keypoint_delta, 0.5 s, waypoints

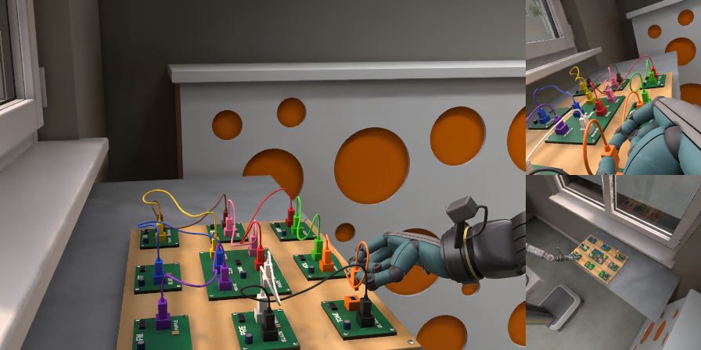R 105 272 654, -87 47 -11, -16 -5 99, 3, tips 14 27 90, 16 49 91, 5 38 53. Base. Camera 1133, 0 22 98, 100 1 0

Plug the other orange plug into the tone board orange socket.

R498508500499499504500499495t501505498i501496498m500500500 B500500500
